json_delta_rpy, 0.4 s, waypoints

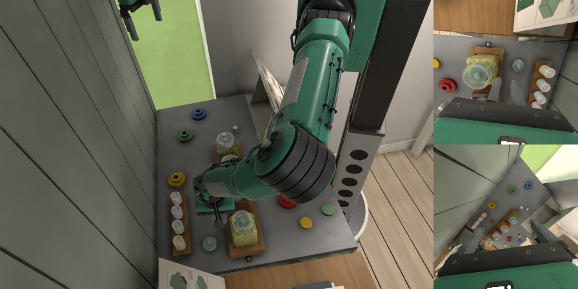R 594 186 613, 0 0 -100, -20 -98 0, 110. L 303 551 175, 0 1 -100, 95 32 1, 23. Base. Camera 63 952 1062, 29 -59 -75, -95 -30 -13

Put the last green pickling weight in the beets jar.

{"right": {"position": {"x": 0.3, "y": 0.8, "z": -0.3}}, "left": {"position": {"x": 47.7, "y": 22.0, "z": -73.4}, "rotation": {"roll": -0.2, "pitch": -0.3, "yaw": 5.2}}, "base": {"forward": 0.3, "left": 0.0, "turn_left": 0.0}}
